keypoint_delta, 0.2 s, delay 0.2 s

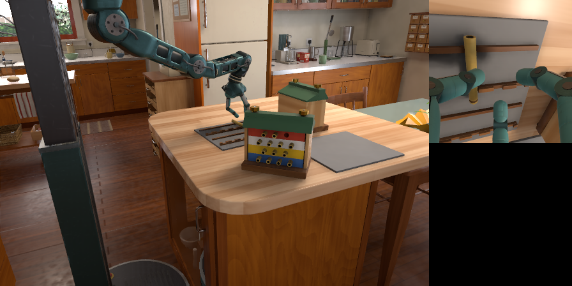R 120 400 1385, 31 95 4, 95 -31 1, 42, tips 0 -29 152, 25 15 152, -26 15 153. Base. Camera 1377, -1 37 93, 100 3 0

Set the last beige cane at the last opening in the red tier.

R490506501476501498473509435t500500500i500500500m500500500 B500500500
